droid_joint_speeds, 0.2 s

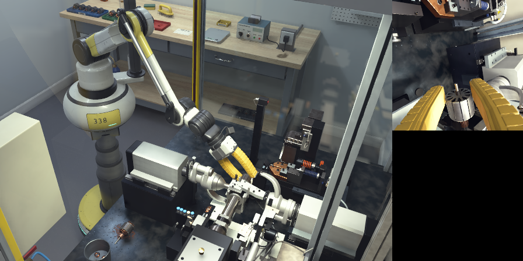R joints -28 59 140 15 44 -113, 740 435 230, 55 50 -67, 47 47 75, 42. Torso joints 277. Camera 1570 -62 1145, -76 27 -60, 32 95 2

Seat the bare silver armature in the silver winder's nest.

[0.04, 0.00, -0.01, 0.04, 0.01, -0.05, 0.71, 0.000]
